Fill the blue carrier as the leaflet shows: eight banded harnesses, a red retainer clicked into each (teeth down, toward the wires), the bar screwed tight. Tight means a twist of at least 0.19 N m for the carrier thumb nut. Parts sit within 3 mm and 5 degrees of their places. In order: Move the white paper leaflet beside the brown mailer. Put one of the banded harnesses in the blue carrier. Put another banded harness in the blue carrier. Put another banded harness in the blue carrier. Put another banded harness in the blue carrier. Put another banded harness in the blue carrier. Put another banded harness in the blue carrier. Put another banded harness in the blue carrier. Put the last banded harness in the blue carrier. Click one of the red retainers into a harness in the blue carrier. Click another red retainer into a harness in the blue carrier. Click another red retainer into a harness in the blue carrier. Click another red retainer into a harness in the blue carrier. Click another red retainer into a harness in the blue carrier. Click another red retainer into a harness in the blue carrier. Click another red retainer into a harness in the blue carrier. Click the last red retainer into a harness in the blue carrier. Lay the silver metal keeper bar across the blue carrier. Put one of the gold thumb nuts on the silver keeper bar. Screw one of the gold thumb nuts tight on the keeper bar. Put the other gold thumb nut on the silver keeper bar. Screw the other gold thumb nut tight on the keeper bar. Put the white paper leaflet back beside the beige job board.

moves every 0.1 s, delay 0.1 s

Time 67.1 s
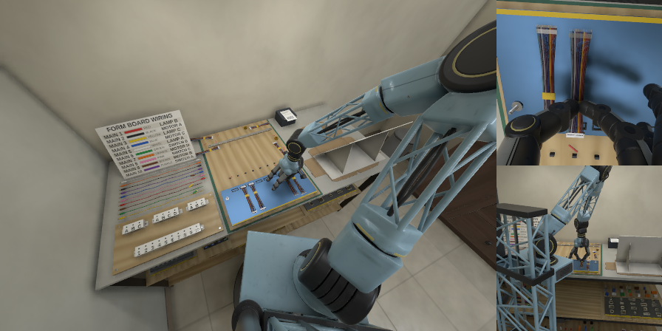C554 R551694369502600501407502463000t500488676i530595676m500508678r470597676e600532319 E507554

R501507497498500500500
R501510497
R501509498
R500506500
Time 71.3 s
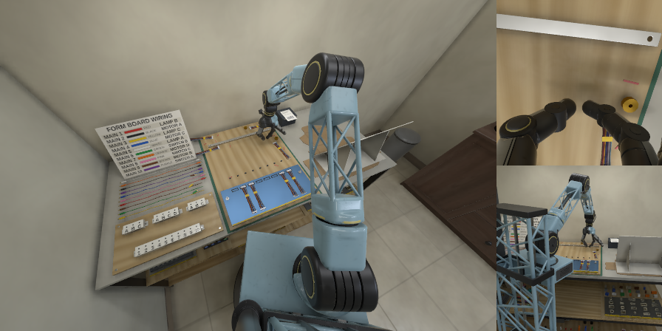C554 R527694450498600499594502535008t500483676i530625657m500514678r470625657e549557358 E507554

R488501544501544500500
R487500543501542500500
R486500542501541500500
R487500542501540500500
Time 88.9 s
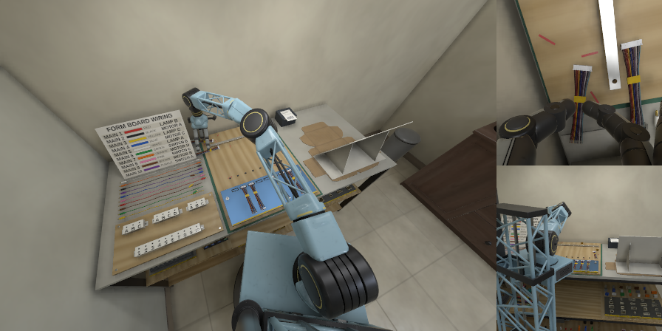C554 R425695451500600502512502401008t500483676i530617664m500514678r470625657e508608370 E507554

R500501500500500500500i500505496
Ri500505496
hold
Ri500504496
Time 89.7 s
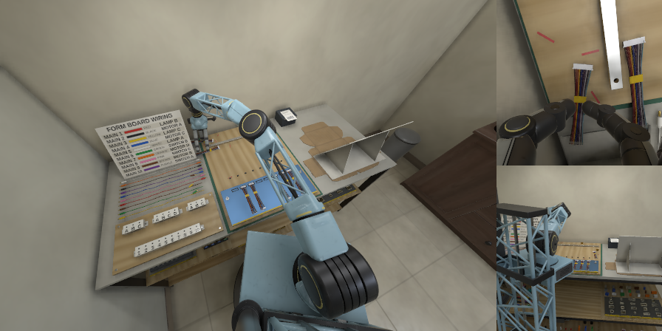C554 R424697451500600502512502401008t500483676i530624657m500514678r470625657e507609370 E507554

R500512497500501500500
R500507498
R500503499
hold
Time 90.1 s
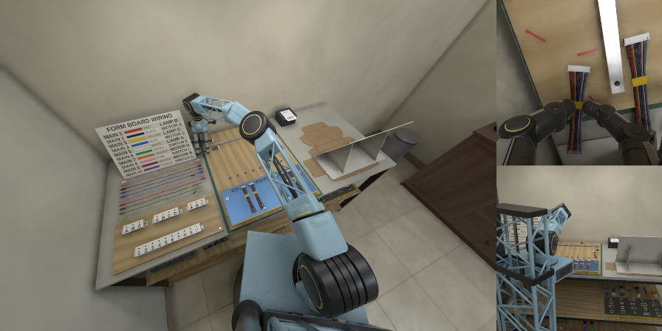C554 R424701449500600502510502401008t500483675i530625657m500514678r470625657e507610370 E507554

hold
Rt500501500m500499500
Rt500504500m500496500
hold
Rt500504500m500496500
Rt500504500m500496500
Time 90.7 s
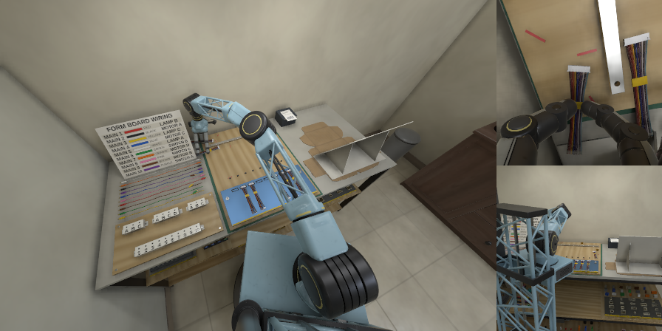C554 R424701450500600502510502401003t500485676i530625657m500511678r470625657e507610370 E507554

Rt500504500m500496500
Rt500501500m500499500
Rt500505498i500497503m500492497r500498501
Rt500509496i500493506m500485493r500494505
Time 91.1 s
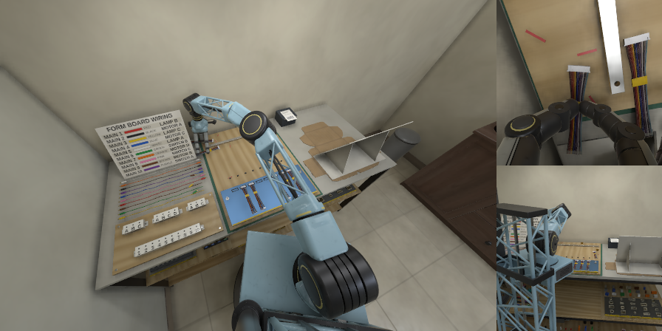C554 R424701450500600502510502401000t500488676i530625657m500509678r470624657e507610370 E507554

Rt500512495i500493506m500482491r500493506
Ri500492506r500492506
Ri500492506r500492506
Ri500492506r500492506
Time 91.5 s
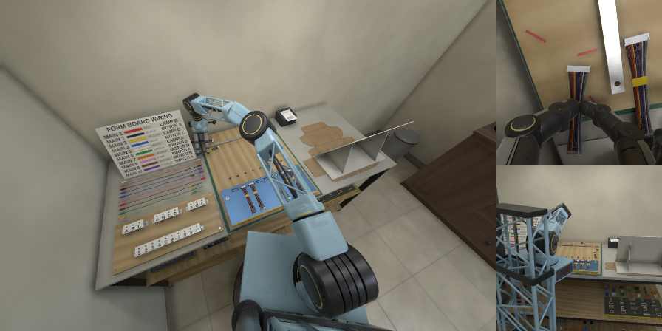C554 R424701450500600502510502401000t500488676i530616664m500508678r470615664e507610370 E507554

Ri500492505r500492505
Ri500492505r500492505
Ri500492505r500492505
R500499500i500492505r500492505
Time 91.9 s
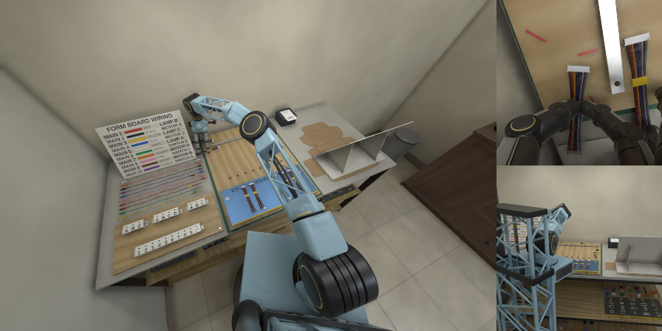C554 R424701450500600502510502401000t500488676i530606671m500508678r470606671e507610370 E507554

R500497500
R500493500
R501487500
R501482500
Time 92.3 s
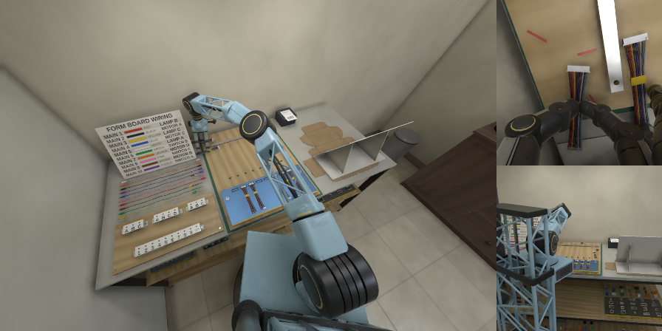C554 R424700449500600502510502401000t500488676i530599675m500508678r470599675e507609370 E507554

R500478500
R503479494500508500500e510485501
R508481485500520500500
R515486476500529500500e526462501
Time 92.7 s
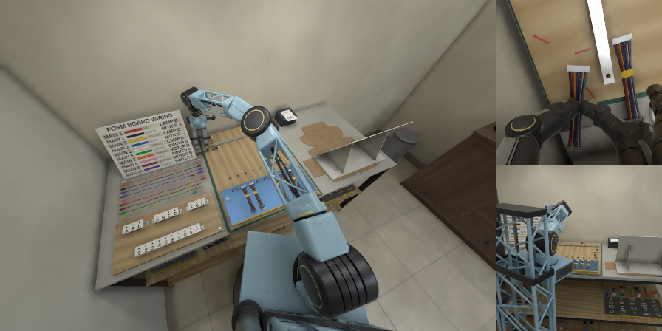C554 R425692448500600502503502400000t500488676i530599675m500508678r470599675e509605370 E507554

R519493469499532500500e527455496
R521498465499533500500
R522500463499535500500
R523499463499537500500
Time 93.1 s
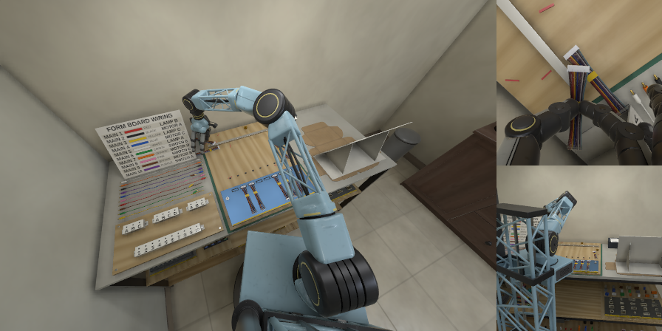C554 R432689436501600503459503409000t500488676i530599675m500508678r470599675e520588369 E507554

R522500463498538500500
R522500464498539500500
R522500464499540500500
R521499464499540500500e510465483
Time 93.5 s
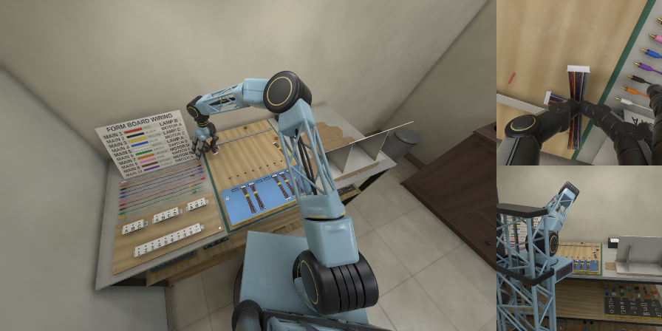C554 R440689421501600502418502443000t500488676i530599675m500508678r470599675e527572364 E507554

R522499464499541500500e509467482
R522500464498542500500
R521500463499543500500
R521499462499545500500
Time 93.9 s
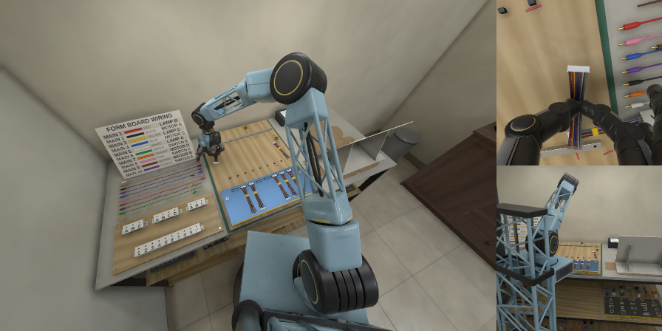C554 R449689407502600501400502497000t500488676i530599675m500508678r470599675e530557356 E507554

R523499462499546500500
R524500461499547500500
R523500460499548500500
R523500460499548500500e496471471
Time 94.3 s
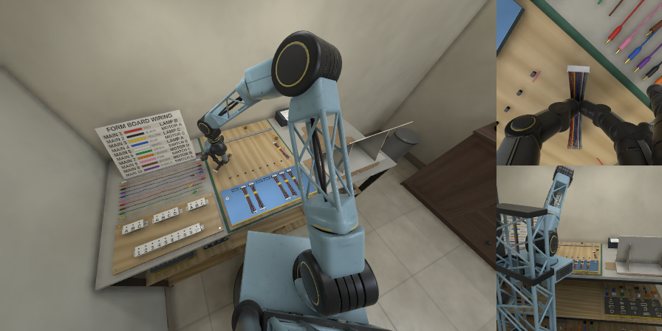C554 R458689391501600500419501558000t500488676i530599675m500508678r470599675e529543345 E507554

R523499460499548500500
R525500460499547500500
R523500460499546500500
R523500460499546500500
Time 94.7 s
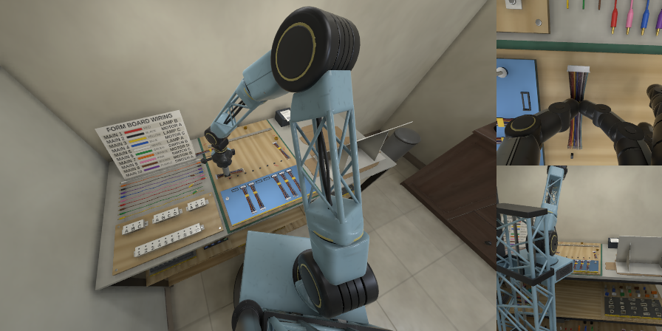C554 R468689375500600499473501596000t500488676i530599675m500508678r470599675e526532332 E507554

R524500461499545500500
R524500460499544500500
R524500460499542499500
R523500461499541499500
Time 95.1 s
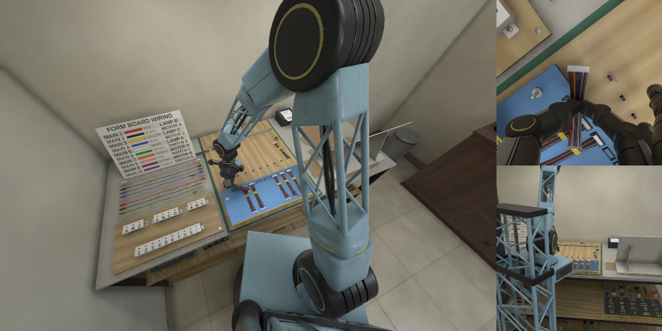C554 R477690359499600499535502594000t500488676i530599675m500508678r470599675e523523318 E507554

R521502464499539500500
R518505470500537500500
R513509479500535500500
R506510489499533499500
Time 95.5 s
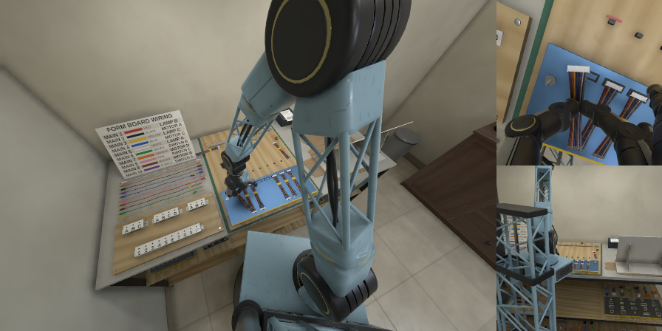C554 R485691345498600499578502562000t500488676i530599675m500508678r470599675e520518308 E507554

R502509497499525499500
R500505500500513500500
hold
R501499500
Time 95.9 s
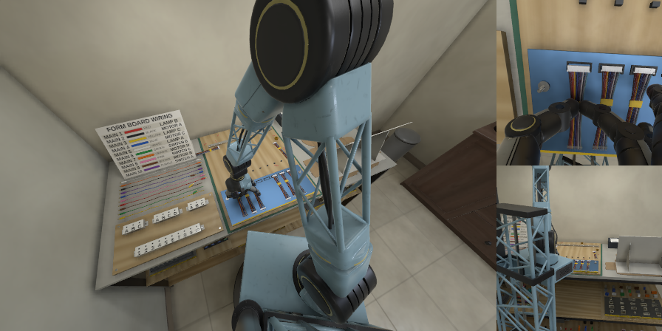C554 R486694344498600499593502537000t500488676i530599675m500508678r470599675e516519306 E507554

hold
R500500500
R500503500498499498500
R500507500497499497500
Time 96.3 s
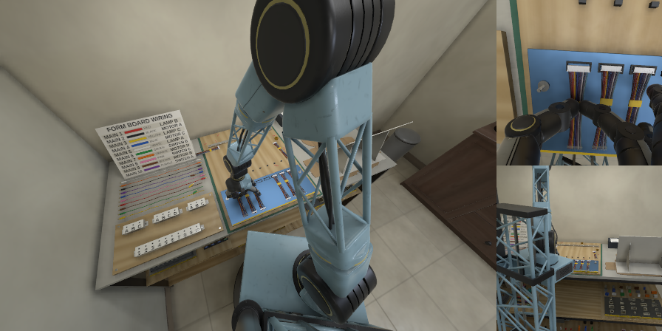C554 R486694344498600499593502537000t500488676i530599675m500508678r470599675e516518306 E507554

R500509501e495508510
R501509500499500499500e497507509
R500505501e498504506
R499502503
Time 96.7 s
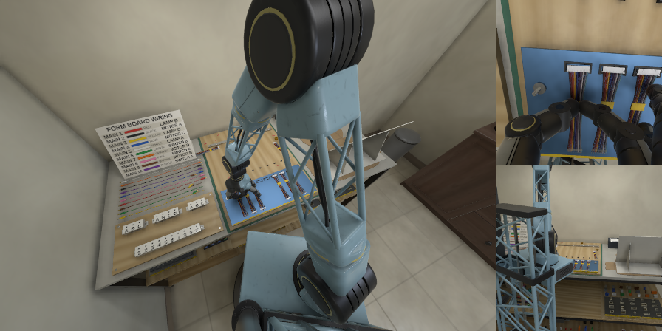C554 R486697344501600496593501538000t500488676i530599675m500508678r470599675e514521310 E507554

hold
hold
hold
R499500501t500511495
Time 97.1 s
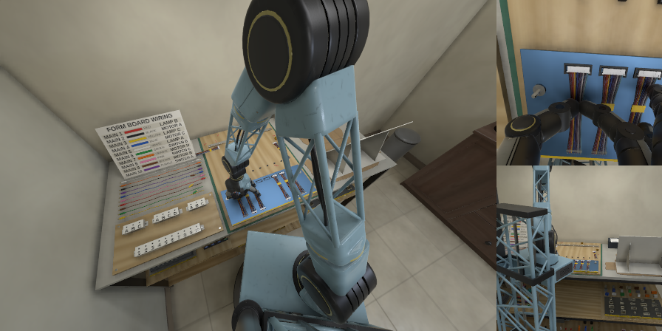C554 R486697344501600496593501538000t500488676i530599675m500508678r470599675e513521311 E507554

Rt500507496i500506496m500488494r500507496
Rt500500499i500518489m500498498r500514491
Rt500495500i500519488m500505500r500522484
Rt500495500i500514490m500507500r500519486
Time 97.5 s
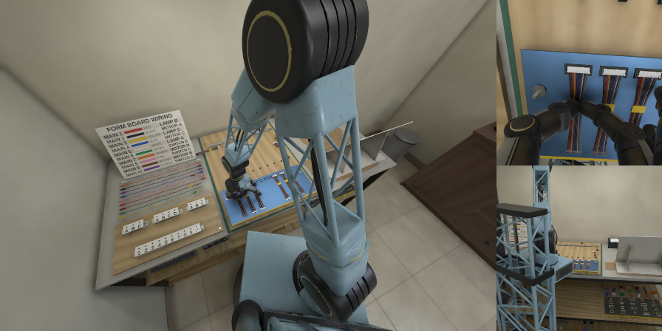C554 R485697344501600496593500538000t500488675i530611668m500509677r470609669e513521311 E507554

Ri500507494m500506501r500512490
Ri500506494
Ri500505496m500501500
Ri500503497
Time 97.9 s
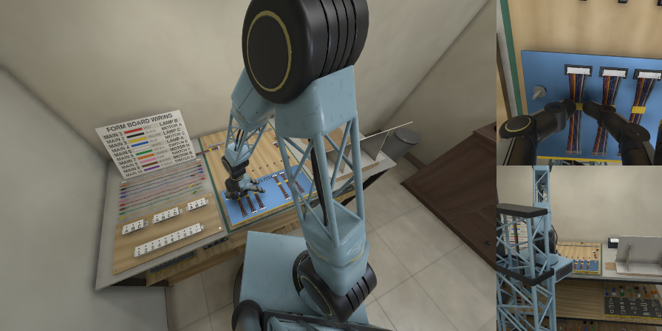C554 R485697344501600497593500538008t500483676i530619662m500515678r470624657e513521311 E507554

R501498500i500503497
R501496500i500505496
R500490500i500503497
R500484500i500503497
R500483500i500505496
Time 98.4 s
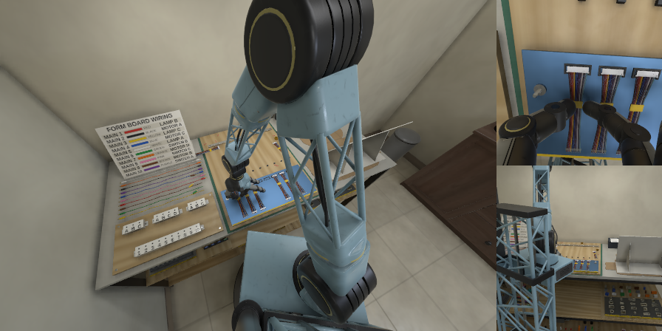C554 R486696344501600496593501538009t500483676i530620661m500515678r470624657e514520309 E507554

R501487499i500503497
R500493500i500503497
Ri500505496
Ri500505496
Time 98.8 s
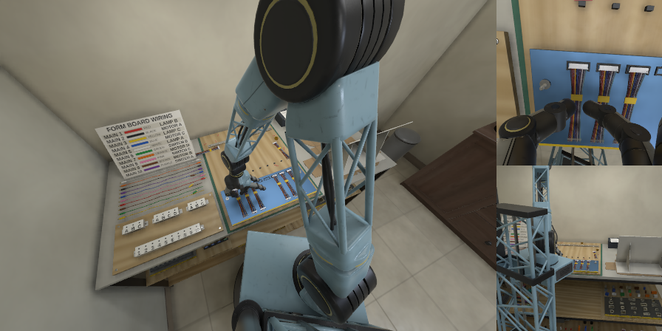C554 R486690344501600497593501538009t500483676i530618663m500515678r470624657e517517305 E507554

hold
Ri500504496
Rt500496502i500503497m500503502
Rt500478507i500503497m500521506
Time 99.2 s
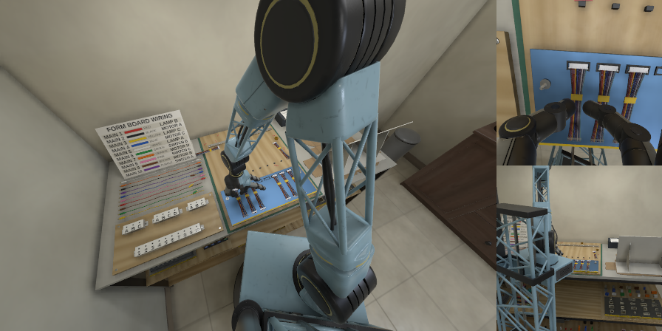C554 R486690344501600497593501538009t500483676i530622660m500515678r470624657e517517305 E507554

Rt500454508i500505496m500548506
Rt500436500m500562499
Rt500445494i500502498m500552494
Rm500531493
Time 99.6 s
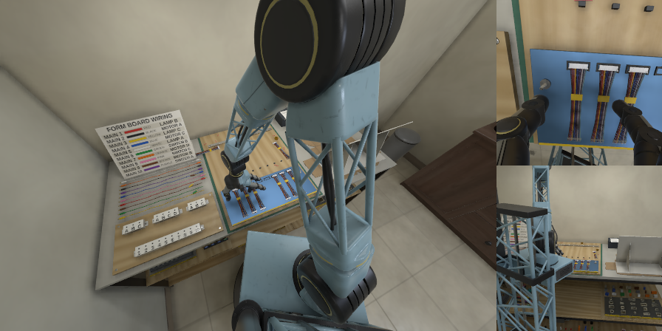C554 R486690344501600497593501538113t500433683i530625657m500569684r470624657e517517305 E507554

hold
Rt500492497
hold
R502498503t500501499m500497500
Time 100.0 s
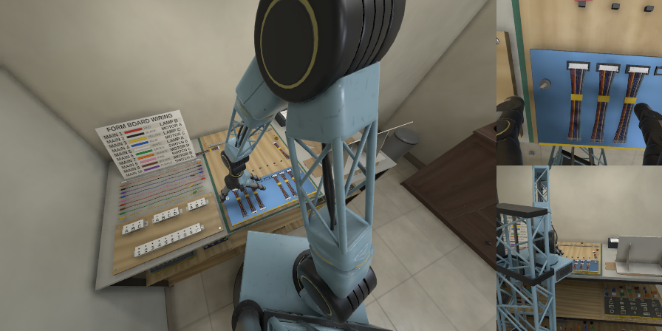C554 R486690344501600497593501538152t500409677i530625657m500590678r470624657e517517305 E507554

R505496508500499500500t500506499m500493500
R512495518t500509500m500490500
R521497529501498500500t500510499m500490499
R529499540t500510500m500490500
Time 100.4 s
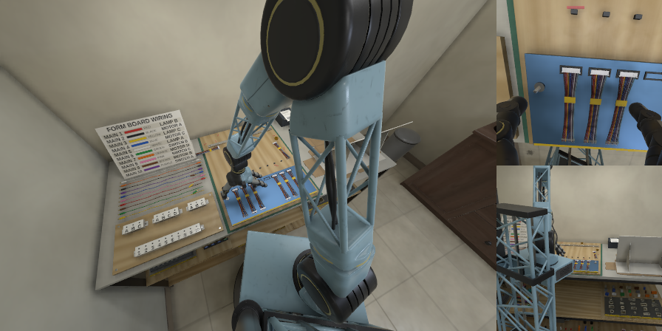C554 R489689349501600497592500539141t500416676i530625657m500580678r470624657e519517306 E507554

R533499546500499500500t500508500m500490500
R535499549500499500500t500506500m500490500
R535500550501498500500t500506500m500489500
R535500549501498500500t500507499m500489500
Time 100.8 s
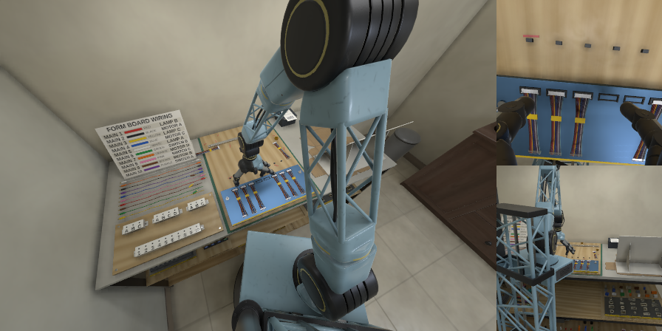C554 R502688367501600497591501541119t500426677i530625657m500567678r470624657e526520314 E507554

R534500550501498500500t500508499m500489500e522511524
R535500550501498500500t500508499m500489500
R535500550501498500500t500508500m500489500
R535500549501498500500t500509500m500489497
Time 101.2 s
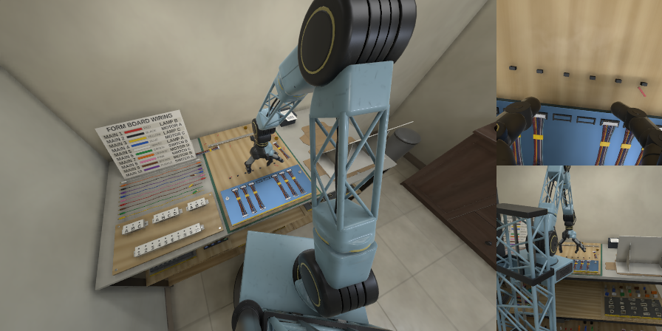C554 R516689387501600497590501544096t500434676i530625657m500554678r470624657e534524323 E507554

R535499549t500509500m500489491
R536500549502499500500t500510500m500489487
R535500550502498500500t500509500m500490486
R535500549t500509499m500491491
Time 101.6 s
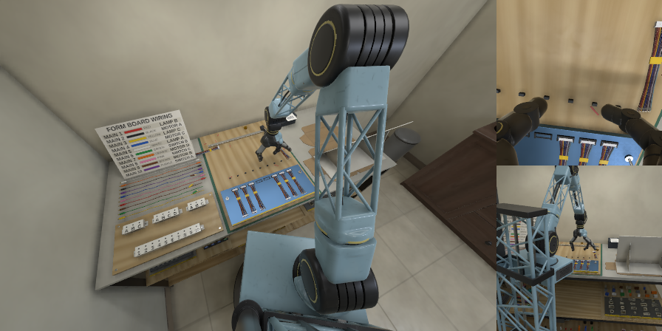C554 R530688407500600498589500546070t500445676i530625657m500538667r470624657e542530333 E507554

R535500550501498500500t500510493m500491495
R534501547t500511488m500491498
R531503544501498500500t500511485m500494500
R524507534t500510488m500496500e517520519
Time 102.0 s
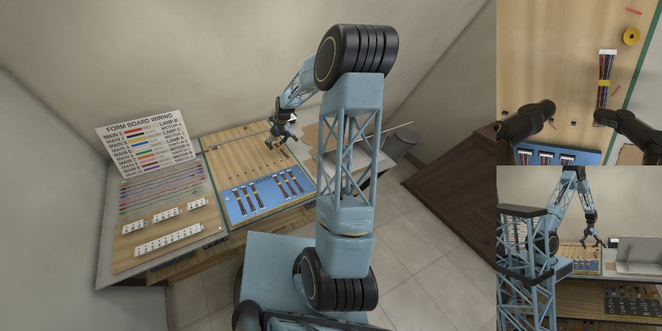C554 R544689426500600498588501548045t500458667i530625657m500527660r470624657e550538342 E507554

R514512520501499500500t500509493e513515514
R506512508t500507498e506509508
R501507502502499500500t500506500e501503503
Rt500505501e499500499
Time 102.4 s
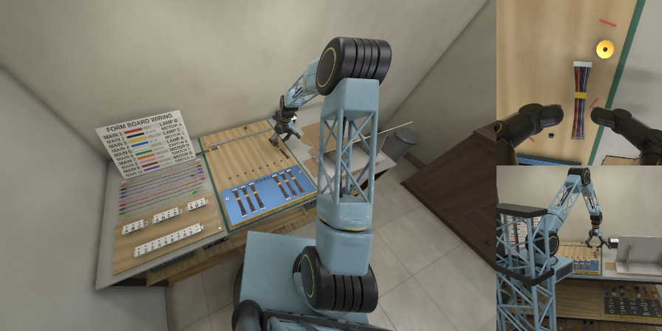C554 R550693434500600499587501549032t500469657i530625657m500524660r470624657e555545349 E507554

Rt500499500i500499501m500497499r500500501
Rt500500499i500495504m500494498r500498502
Rt500502500i500500499m500501500r500500501
Rt500503500i500500499m500499500r500499501
